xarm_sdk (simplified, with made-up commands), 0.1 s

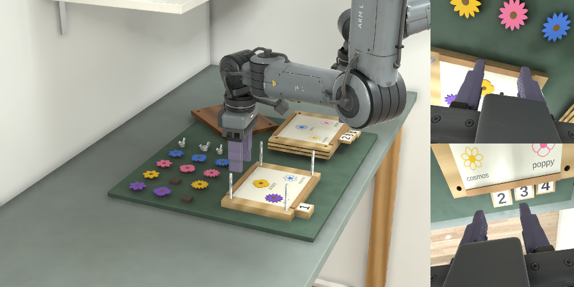R 168 -182 111, 0 0 -100, 1 -100 0, 46. L 338 61 63, 0 0 -100, 8 -100 0, 47. Base. Camera -207 1351 737, 39 -83 -41, -91 -42 -1
right.set_servo_cartesian([167.8, -181.8, 110.9, 179.8, -0.2, 0.5])
right.set_gripper_position(419)
left.set_servo_cartesian([338.2, 61.2, 63.4, 179.8, 0.2, 4.3])
left.set_gripper_position(425)
base.move(0.0, 0.0, 0.0)

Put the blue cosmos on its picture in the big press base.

right.set_servo_cartesian([167.7, -181.4, 111.0, 179.8, -0.1, 0.5])
left.set_servo_cartesian([384.6, 47.6, 65.0, 180.1, 0.1, 0.8])
left.set_gripper_position(438)
base.move(-0.1, 0.0, 0.0)
